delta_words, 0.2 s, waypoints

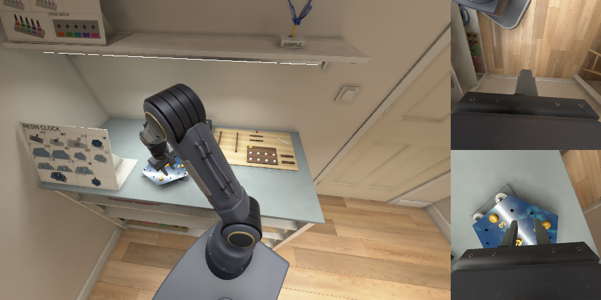R -268 605 404, -1 100 0, -60 -1 -80, 32. L -386 435 -266, 0 100 1, -13 1 -99, 0. Base. Head -54 49. Camera 686, 0 75 66, 100 0 0

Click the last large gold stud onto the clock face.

R right 49 down 1 away 24 cw 8 tipright 1 L right 0 tipaway 0 B500500500 E501500
